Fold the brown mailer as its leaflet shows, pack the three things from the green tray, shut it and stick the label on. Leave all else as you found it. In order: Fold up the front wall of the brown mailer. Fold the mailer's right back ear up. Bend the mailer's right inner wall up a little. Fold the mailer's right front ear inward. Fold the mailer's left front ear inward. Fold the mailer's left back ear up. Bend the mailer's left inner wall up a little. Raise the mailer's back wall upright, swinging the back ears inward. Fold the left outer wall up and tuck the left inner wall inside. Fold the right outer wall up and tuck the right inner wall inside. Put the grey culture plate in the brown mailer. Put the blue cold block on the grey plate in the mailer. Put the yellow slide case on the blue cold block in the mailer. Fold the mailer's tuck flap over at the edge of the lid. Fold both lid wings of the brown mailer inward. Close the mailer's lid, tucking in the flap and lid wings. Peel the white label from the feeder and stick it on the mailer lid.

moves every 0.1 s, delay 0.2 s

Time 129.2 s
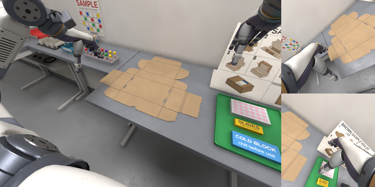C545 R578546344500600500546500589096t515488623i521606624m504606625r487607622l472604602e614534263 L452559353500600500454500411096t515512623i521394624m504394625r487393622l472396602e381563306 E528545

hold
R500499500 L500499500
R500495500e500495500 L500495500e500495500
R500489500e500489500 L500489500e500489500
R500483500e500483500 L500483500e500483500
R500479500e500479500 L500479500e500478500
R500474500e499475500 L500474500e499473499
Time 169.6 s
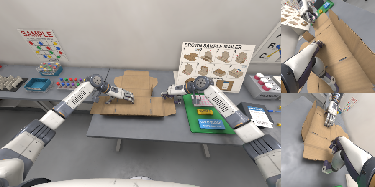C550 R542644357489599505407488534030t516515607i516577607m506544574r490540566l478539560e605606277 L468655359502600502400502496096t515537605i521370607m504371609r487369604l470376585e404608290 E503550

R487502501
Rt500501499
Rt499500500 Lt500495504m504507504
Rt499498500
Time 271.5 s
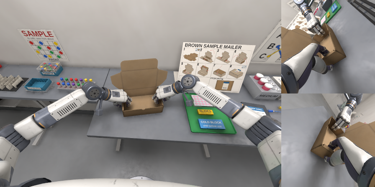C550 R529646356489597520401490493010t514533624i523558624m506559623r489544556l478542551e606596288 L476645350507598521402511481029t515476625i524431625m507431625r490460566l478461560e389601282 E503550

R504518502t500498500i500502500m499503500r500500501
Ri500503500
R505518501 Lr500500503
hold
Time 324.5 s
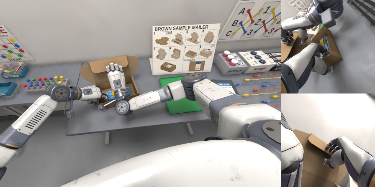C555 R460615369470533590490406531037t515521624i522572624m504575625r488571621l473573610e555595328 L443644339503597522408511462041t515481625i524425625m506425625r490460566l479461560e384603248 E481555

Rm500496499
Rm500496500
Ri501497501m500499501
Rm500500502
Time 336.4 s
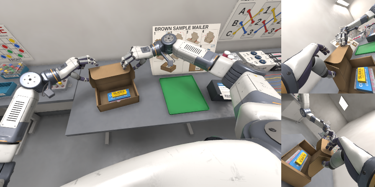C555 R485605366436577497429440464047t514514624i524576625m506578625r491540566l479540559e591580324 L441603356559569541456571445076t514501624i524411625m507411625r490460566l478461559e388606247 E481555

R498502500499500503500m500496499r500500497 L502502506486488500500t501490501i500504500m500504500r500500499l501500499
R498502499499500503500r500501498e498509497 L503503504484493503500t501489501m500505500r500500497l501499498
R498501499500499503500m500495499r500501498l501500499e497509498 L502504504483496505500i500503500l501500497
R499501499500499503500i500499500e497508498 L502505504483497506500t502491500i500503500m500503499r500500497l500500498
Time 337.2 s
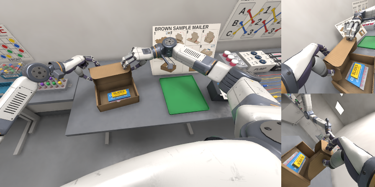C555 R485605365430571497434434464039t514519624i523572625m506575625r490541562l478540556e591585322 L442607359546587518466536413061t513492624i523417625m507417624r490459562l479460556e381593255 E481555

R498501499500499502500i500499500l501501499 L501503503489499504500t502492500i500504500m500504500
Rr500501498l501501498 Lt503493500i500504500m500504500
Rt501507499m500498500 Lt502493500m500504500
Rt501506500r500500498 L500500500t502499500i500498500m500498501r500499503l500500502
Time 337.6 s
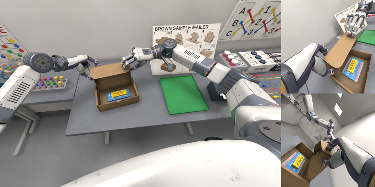C555 R485605365428569496436432464037t514520624i523571625m506574624r490542560l479540555e590586322 L442608359541591505466520408051t513488624i523422625m506421625r490459561l479460556e382589261 E481555

Rt501504500m500499500r500500499 Lt503500500
Rt501503500i501501500 Lr500500502
R500503494502499501500t500501500i500501500m500499500 L501501495502501500500t504498500m500499500r500501501l500500502
R503506484506499503500t500500499i499500500m500499500 L503504487507504499500r500501501
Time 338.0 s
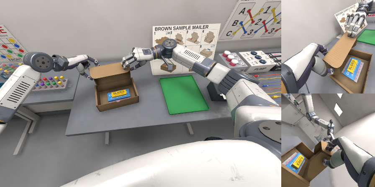C555 R485605365428569496436432464037t514521624i523571625m506574625r490542559l479541554e590586322 L442608359541591505466520408053t513488624i523420625m507420626r490458564l478460558e382589261 E481555

R505509475509498505500t500498500i499501500m500502500 L504506480510507498500t503497500i500501500m500501500
R506510472511497506500i500501500 L505506477512508497500r500501501l501501501
R506512474512496506500 L504507478512508497500t503497500
R506514479512495505500t501501500i500501500m500499500 L504510481513507497500
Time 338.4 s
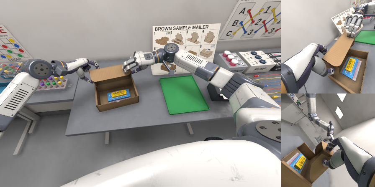C555 R486608358424566502441433455041t513518624i523573625m506575625r490542559l479541554e595590317 L443610353543589512460532414052t514487624i523420625m507420626r490459565l478460559e380593254 E481555

R505516482512493504500t501501500i500501500m500499500 L504512483513506497500
R504516484513492503500e503506493 L504513484513506496500t501496501
R504518485513492502500t502501500e502504495 L504514485512507496500i501502500
R504520486513492501500e501503497 L504516486512508497500
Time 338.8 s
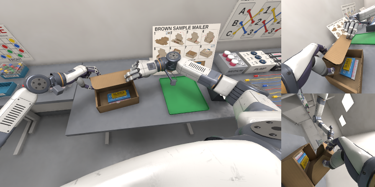C555 R488613350420560506449439440043t513517624i523574625m506575625r490542559l479541554e598593312 L445613346549584524454548425052t516487624i523419625m507420626r490460566l479461560e380599243 E481555

R503521488512491499500m500501500 L503517487512508498500t500497500
R503521489512491498500 L503518488512508498500
R502516492510493498500t501502499 L502515491509507498500i500503500
R500509496506496499500m500499500 Lt499498499
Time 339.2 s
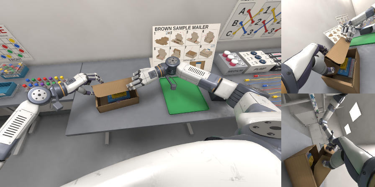C555 R490620345420559508457451425043t515517624i523574625m506576625r490542559l479541554e599594311 L446619341554578532449561439051t516485625i524419625m507420626r490460566l479461560e383606236 E481555

R499503499
hold
Rt500503500 L501501500i499504500
R500500500499501500500t500501500i500503500m500501500 L500501500501501500500t499501500i499501500m500497500
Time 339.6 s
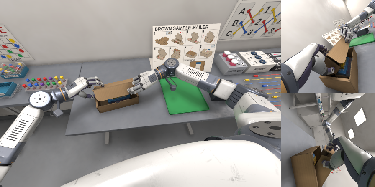C555 R490623344420559508459455421044t515516624i523574625m506577625r490542559l479541554e598595311 L447621340556576533447564444051t515486624i524419626m507420626r490460566l479461560e385608234 E481555

R501502498497506502500 L500503500502503499500
R502503496494511504500t500498500i500505500m500504500r500500501l500500501 L498504499504506499500t500504500i500497500m500495500
R502504495492514505500i501504500m500504500r500500502 L498505499505507499500t500504500
R502504494491514506500t500495501i501506500m499506500l500499502 L498505499506508498500t500506500i500495500m500495500e506505504
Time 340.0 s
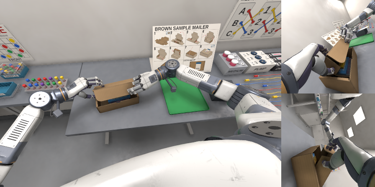C555 R491623343419558512454451426047t515515624i523577625m506578625r490542559l479541554e601596308 L447621340558574533446566447056t515488624i523418626m507417626r490460566l479461560e386610234 E481555

R503504494492515506500t501496501m500504500r500500502e511514473 L498505499505508498500t500506500i500496500m500496500e506505505
R503505494492514506500t501495500i500505500m500504500r500500502l500500502e508519470 L498505498505507498500t500507500i500494500m500495500e507506505
R502508495493512507500t501496500l500500502e501524469 L499508497505504496500t501507500i500494500m500496500e510509499
R501512497495509507500t500501500i500500501m500499500r500500502e496524473 L500512497504501494500t501503500
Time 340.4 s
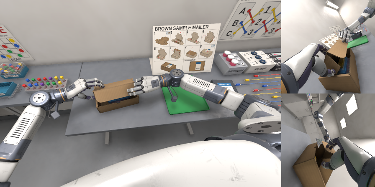C555 R492625341418553521445440442059t515510624i524583625m506584625r490542562l478540556e606600297 L446623339563570532443571458069t514496624i523411626m507412626r490460566l479461560e389612236 E481555

R500511499498506502500t500502500i500499500m500497500r500500502l500500502e497514484 L500510498t500499500
R499508501500504496500t501501500i500499500m500499500r500499504l501499503 L501508499501500499500t500499500i501499500m500501500
R498506502501502493500t503506500i500497500m500497500r500499502l501499501 L502506500500502501500t500497500i501504500m500503499l500500499
R498506502501502492500m500497500r500499499l501500499 L502506500500502502500t500497500i501506500m500504499r500500497l500500497
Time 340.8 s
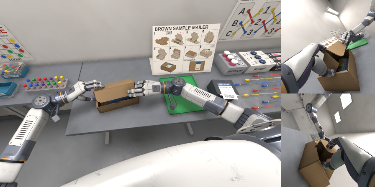C555 R492628341419551527443436449057t512513624i524583625m506586625r490541564l478540558e605606291 L445625339567566534446575462071t515493624i523405625m507410626r490460566l479461560e392614236 E481555

R497506502502503490500 L502505500500503503500t500496500i500509500m500505499
R497504502502504489500r500500497l500501498 L502504500500503503500t500496500m500505500r500500497
R498503501501503492500t503503500i500495499m500494500 L501504500i500508501r500500497l501499498
R499503501500501496500l500500499 Lt501500500i501506501l501499498
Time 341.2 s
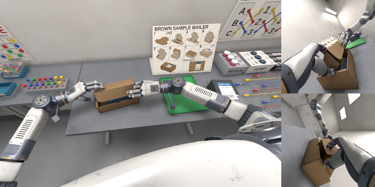C555 R492629341427560532433445450048t512520624i524581626m507584625r490540563l479540557e608601294 L446626338566568532443573464063t515489624i523407625m507415625r490460563l479461557e391614237 E481555

Rt504503500i500495500m500494500l500500499 Lt500502500m500499500r500499498l500499498
Rt504503500i500497500r500501499 Li500504500
Rt503504500i500497500m499495499r499501498l500500498 Lt501503500r500499501l500500501
Rt503504500i500497500m499495500l500501498 Lt501503500r500500502
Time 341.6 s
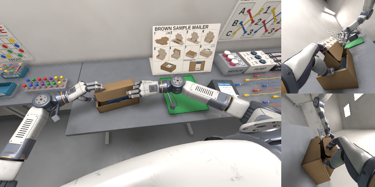C555 R492630341429562533431447451041t512522623i524576625m507580625r490541562l479540556e608600295 L446626338566568532442573464061t515488624i524408625m507416625r490459560l479460555e391614237 E481555

R499501501t503502500r500501498 Lt501504500l500501502
Rt503500500i500499500r500500499 Lm500499500r500500502l500501502
Rl501500500
Rt502499501r500499501l501499501 Lr500500502
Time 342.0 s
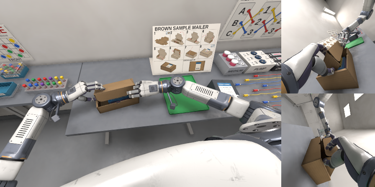C555 R492630341429562533431447451037t513523623i524573625m506578625r490542560l478541554e608600295 L446626338566568532442573464061t515488624i524409625m507416625r490460562l478461557e391614237 E481555

R500502501501499498500 L500503500500501501500t501503500i500502500r500500501
R499503500504497493500t502498501i500501501r500500502l500500502 L501503499500503504500t500501500i500501500r500500499
R499504500508494488500t502497501r500500502l500500502 L502504498500504507500t500499500i500503500r500500502l500500502
R499505499510493485500t502495500i500501500m500498500 L502505498499505508500t500503501i501510501m500501501
R500506499510492484500r500500502l500500502e498479522 L502505497499506508500t500500501i501504501m500500501
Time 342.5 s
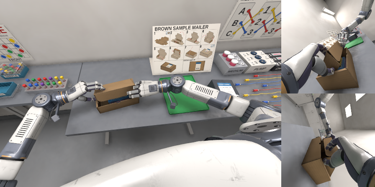C555 R492630341432565533430453447036t513524624i524573626m506576625r490541561l479540556e608597299 L446626338565570530439572466061t515487624i523408625m507415625r490459563l478461558e390613238 E481555

R500506500509494486500t502493501r500500502l500500502e497481520 L502505498499505508500t501496500i501506501m500503500r499500500l501500500
R500505500509495487500t503492501m500499500r500500502e497485516 L502506498499504508500t502495499r500500497l501500498
R500505500509496488500t504491502r500500502e496489513 L502505498500504508500t501497499
R500505500509496488500t505491502i500499500m500498500l500499501 L502504499500504508500t501499500r500500497l500500497
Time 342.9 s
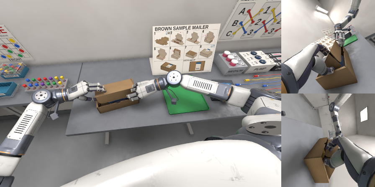C555 R492632340442572537428475435034t513526623i524574625m506574625r490541564l478540558e608590306 L446627337559576526430565470054t515483624i523410625m507416625r490460565l479461559e389610240 E481555

R501505500508496488500t506490502r500499501 L503504499499504508500t500501500i500505500r500499498
R502504500508497489500t506488502i500501500m500500501r500499501 L503504500499504509500l500499498
R506496497505498493500t507487501 L503505499499505512500
R513487494t507487501m500502500l501500500 L503506499500505516500t499500500i501509500m500504500
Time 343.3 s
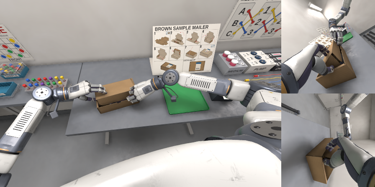C555 R492633340451576543429494429034t512524624i524573625m507573625r490540566l478539559e606586310 L447628336553582523423558473051t516480624i523411625m507418625r490459562l479461556e387608243 E481555

R522475492t507490500m499502500 L503507499500505518500t499498500i501507500
R526467490t499502500 L503507499500504519500m500504500
R530463490t496507500m500501500 L503508499500503519500
R529466492 L503508499500503519500
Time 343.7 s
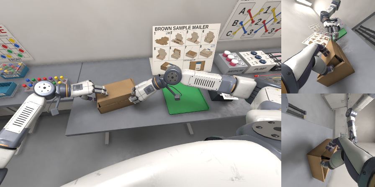C555 R498626337454576545430500429049t519510625i524575625m506575626r490540566l479539559e612579307 L447629336537590520412541479045t516477623i523413625m507421625r490459562l479460555e385603247 E481555

R519478495 L503509499500503519500
L504510499500503519500t499501501i501506501
R500500501 L504510499500503519500r500500499
L503510500500502517500t500500501i500506500m500503500
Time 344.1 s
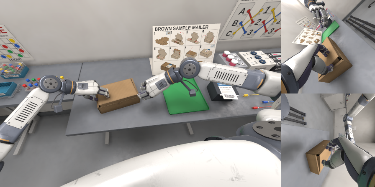C555 R507615334454576545430500429043t515518625i524575625m506575626r490540566l479539559e619571303 L448631335515597520403519482042t515475623i523414625m507422625r490459562l479460555e383599252 E481555

L501509500500501511500i500506500
Lt501500500i500506499m500504499r499500499l500500499
Lt501498500i500506499m500504499r499499498l500499498
Lt501501501m500502500r500500497
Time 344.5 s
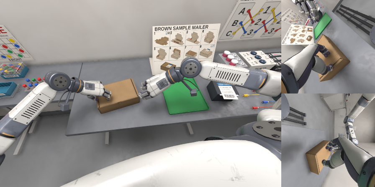C555 R507615335454576545430500429042t515518625i524575625m506575626r490540566l479539559e619571303 L448632335497598521401500485037t515474623i523419626m507425625r490459561l479460555e384596256 E481555

Lt501503501i500502500r500499498l500499498
Lt501506502m500498501l501500500
Lt500507502i501499501r500500501
R499501502 Lt500507501m500498500r500501502l501501502
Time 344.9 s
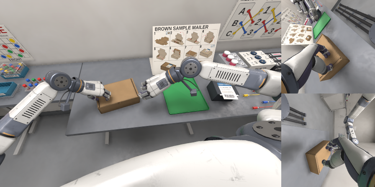C555 R507615335454577545430500429042t515518625i524575625m506575626r490540566l479539559e619571303 L448632335497598521401500485032t515473623i523424625m507427625r490458558l478459553e384596256 E481555

Lt500507501m500498500r500501503l500501503
Lr500501503
Lt500507501r500501503l500501502
Li500498500l501501502
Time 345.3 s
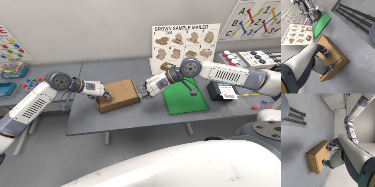C555 R507615335454577545430500429042t515518625i524575625m506575626r490540566l479539559e619571303 L448632335497598521401500485035t515475623i523424625m507425625r490459561l479460555e384596256 E481555

Lr500500502
L496499500t500507501m500499500
L495486499i500499500r500500502l500500501
L491471496t501509501i500498500m500497500r500500502l500500502e489485499
R500500500 L488461490t500506501
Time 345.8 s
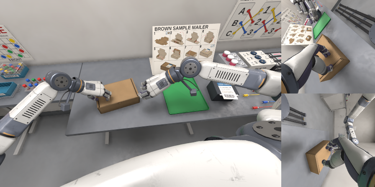C555 R507615335454577545430500429042t515518625i524575625m506575626r490540566l479539559e619571303 L448631334497598520401500485041t514479623i523422625m507424625r490460564l479461558e383596256 E481555

L483458483
L481458479
L479458478
L479459478
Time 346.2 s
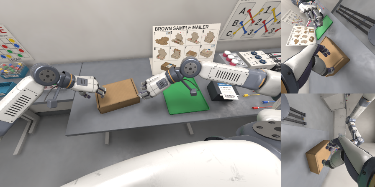C555 R507615335454577545430500429042t515518625i524575625m506575626r490540566l479539559e619571302 L443617330497598521401500484050t515486624i523421625m507421625r490460566l479461559e377588252 E481555

L485469483
L493484491
hold
hold
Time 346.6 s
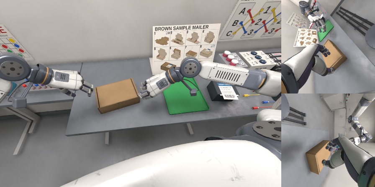C555 R507615335454577545430500429042t515518625i524575625m506575626r490540566l479539559e619571303 L436602322497598521401500484050t515486625i523421625m507421625r490460566l479461559e372582248 E481555

hold
B500500499
B500498494
L500500500 B500496484
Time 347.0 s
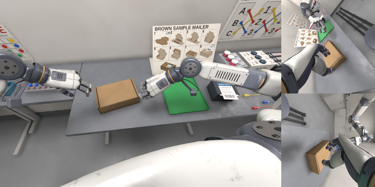C555 R507615335454577545430500429042t515518625i524575625m506575626r490540566l479539559e619571302 L436602322497598520401500484050t515486625i523421625m507421625r490460566l479461559e372582247 E481555

B499493472
B498491460
B498488450
B498486441
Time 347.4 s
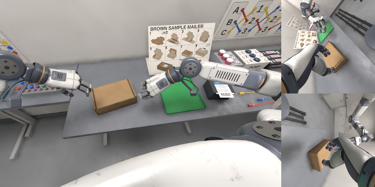C555 R507615335454577545430500429042t515518625i524575625m506575626r490540566l479539559e622571300 L436602322497598520401500484050t515486625i523421625m507421625r490460566l479461559e373582250 E482555

B498484434
B499482428
B500480422
B501479419
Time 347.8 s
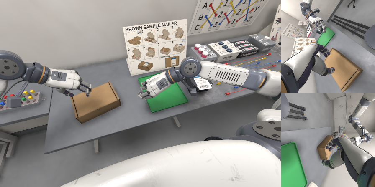C555 R507615335454577545430500429042t515518625i524575625m506575626r490540566l479539559e623571300 L436602322497598520401500484050t515486625i523421625m507421625r490460566l479461559e374582252 E481555

B502479417
B503479418
B505480419
B506481423
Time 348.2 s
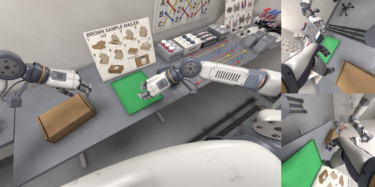C555 R507615335454577545430499429042t515518625i524575625m506575626r490540566l479539559e623571299 L436602322497598520401500484050t515486625i523421625m507421625r490460566l479461559e373582252 E481555

L499500500 B506483427
B506485434
B506487441
B506490451
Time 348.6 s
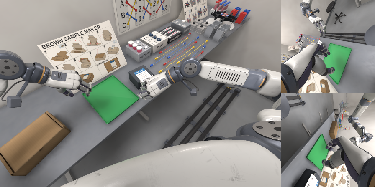C555 R507615334454577545430499429042t515518625i524575625m506575626r490540566l479539559e622571300 L436602322497598520401500484050t515486625i523421625m507421625r490460566l479461559e373582251 E481555

B505492461
B503494471
B502497483
hold
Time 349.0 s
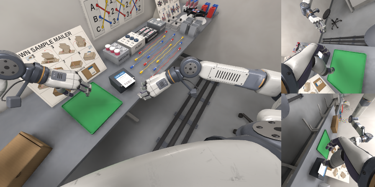C555 R507615334454577545430499429042t515518625i524575625m506575626r490540566l479539559e620571301 L436602322497598520401500484050t515486625i523421625m507421625r490460566l479461559e372582249 E481555

hold
R496498502497505505500t500501499 B500500500
R495497505493510511500t500502499m500499499
R495497507491513514500i500499500m500499500
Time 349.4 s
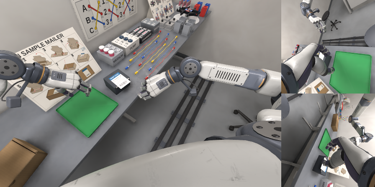C555 R507615335454577545430499429042t515518625i524575625m506575626r490540566l479539559e620571302 L436602322497598520401500484050t515486625i523421625m507421625r490460566l479461559e372582248 E481555

R494496507491513514500i500500501
R493496506492513514500t500504500i500498500m500498500r500500499
R492496506491513514500t500499500i500499500m500499500r500501500
R493496506491513514500t500504500i500497499m500497499r500500499
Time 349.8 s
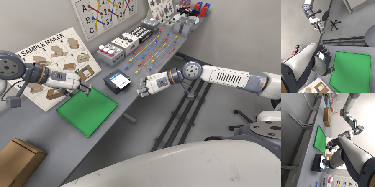C555 R504613337448573544421478443040t515520624i524575626m506575625r490540566l479539559e621572299 L436602322497598520401500484050t515486625i523421625m507421625r490460566l479461559e371582247 E481555

R493496506491513514500t500499500i500499500m500499500r500500501
R493497506492513515500
R493497505492513515500t500499500
R493497505492513514500
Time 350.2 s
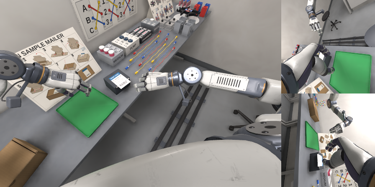C555 R501612340442568545419456462036t515522624i524572625m506572625r490540566l479539559e622577296 L436602322497598520401500484050t515486625i523421625m507421625r490460566l479461559e372582247 E481555

R492496505491513514500i500499500
R493496506491513514500t500504500i500497500m500498500r500500499
R493496506491513514500t500499500i500499500m499500500
R493496506492513514500t500504500i500498500m500498500
